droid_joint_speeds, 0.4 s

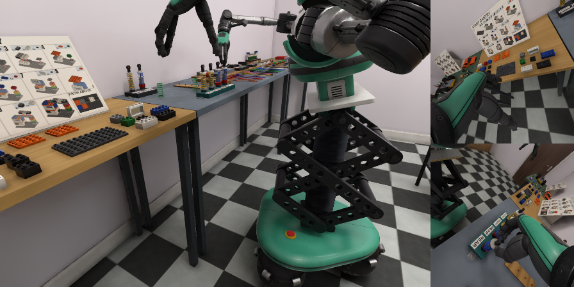R joints 131 70 -109 104 132 -77 -63, 470 -236 936, 0 -1 -100, -4 100 -1, 25, tips 15 27 124, 23 66 125, 6 67 125, -10 40 66, -21 40 59. L joints 119 114 -68 130 92 -88 27, 362 432 1021, -1 -1 -100, -98 -19 1, 96, tips 15 12 123, 21 -106 124, 4 -106 125, -13 -107 122, -28 -104 102. Torso joints 149. Base. Camera 139 951 1042, 29 -87 -41, -95 -30 -3

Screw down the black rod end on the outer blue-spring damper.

[-0.11, -0.45, 0.02, -0.45, 0.22, -0.70, -1.12, 0.87, -0.001, 0.016, 0.000, 0.000, -0.017, 0.000, 0.000, -0.022, 0.000, 0.000, 0.000, 0.000, 0.000, 0.000, 0.000, 0.01, 0.00, 0.02, 0.00, 0.01, -0.02, 0.00, 0.00, 0.000, 0.000, 0.000, 0.000, 0.000, 0.000, 0.000, 0.000, 0.000, 0.000, 0.000, 0.000, 0.000, 0.000, 0.000, -0.004, 0.000, 0.000, 0.000]
